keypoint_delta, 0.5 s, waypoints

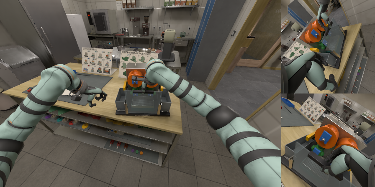R 13 331 431, -22 98 0, 6 2 100, 12, tips 13 27 105, 17 51 105, 4 52 105. L -212 341 339, -3 100 -7, -61 -8 -79, 18, tips 14 -18 91, 14 -61 91, 6 -37 62. Base. Camera 550, 0 63 78, 100 0 0

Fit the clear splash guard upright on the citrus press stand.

R500501499499500496500500506t500497501i500503500m500503500 L500500500498499496503500503t500500500i500500500m500500500 B500500500
